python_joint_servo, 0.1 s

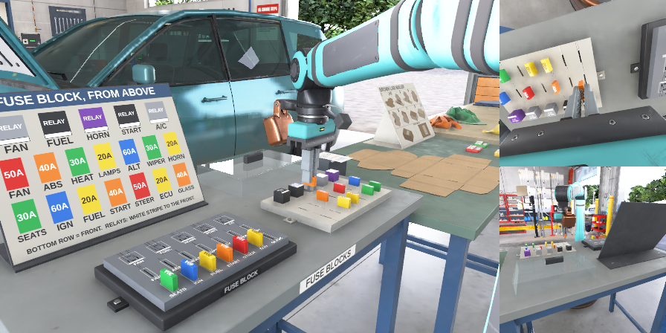R joints 44 -7 107 0 79 -33, 440 -367 96, 0 0 -100, 18 98 0, 8. Camera 123 389 354, 51 -81 -28, -85 -53 1
arm.servo_j([0.767, -0.114, 1.867, -0.003, 1.387, -0.581])
arm.gripper.move(0.008)

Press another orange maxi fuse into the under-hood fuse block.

arm.servo_j([0.666, -0.196, 1.929, 0.000, 1.410, -0.480])
arm.gripper.move(0.000)
